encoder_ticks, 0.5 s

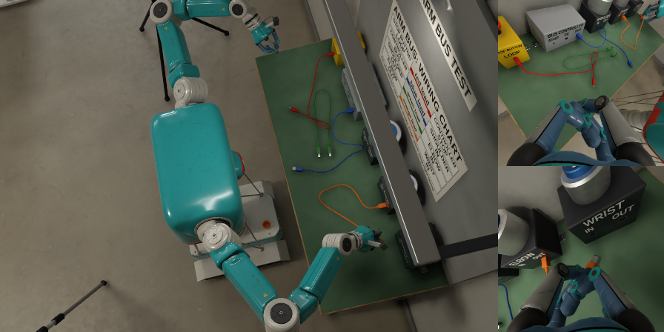R joints 108 89 -111 121 55 -39 -122, 547 -344 76, 72 10 -69, -65 -27 -72, 8, tips 0 8 111, -17 0 74, 0 29 123, 13 0 96. L joints 134 122 -116 122 -49 59 -61, 387 363 185, 42 -60 -68, 2 -74 67, 22, tips 0 -6 112, -17 0 76, 0 -41 123, 12 0 97. Torso joints 331. Base. Camera 248 -586 1577, -4 37 -93, 97 -21 -12
3277,3060,788,3421,2678,1609,658,8,0,8,111,-17,0,74,0,29,123,13,0,96,3573,3438,728,3436,1490,2719,1359,22,0,-6,112,-17,0,76,0,-41,123,12,0,97,331,0,0,2048

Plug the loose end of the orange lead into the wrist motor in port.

2970,3121,978,3319,2329,2020,817,0,0,23,94,-17,0,80,0,17,118,14,0,97,3573,3438,728,3437,1490,2719,1360,6,0,-18,98,-17,0,80,0,-42,123,14,0,97,331,0,0,2048
